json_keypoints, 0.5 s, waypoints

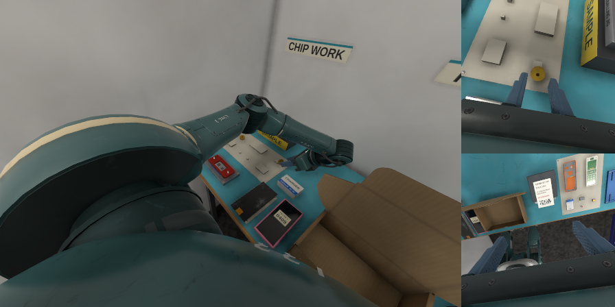R 372 -256 406, 0 0 -100, 0 -100 0, 110. L 535 265 36, -2 67 -74, 100 1 -2, 35. Base. Head 52 44. Camera 80 65 502, 45 57 -69, 79 -62 0
{"right": {"points": [371.6, -256.0, 526.3, 371.7, -191.0, 406.3, 371.5, -321.0, 406.3]}, "left": {"points": [537.7, 185.2, 125.1, 562.8, 265.6, 35.2, 507.4, 265.2, 36.5]}, "base": [0.0, 0.0, 0.000], "head": [0.906, 0.761]}

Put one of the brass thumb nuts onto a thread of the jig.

{"left": {"points": [533.1, 196.6, 107.3, 561.2, 281.1, 22.2, 505.7, 281.5, 22.4]}, "base": [-0.1, -0.1, 0.000], "head": [0.904, 0.761]}
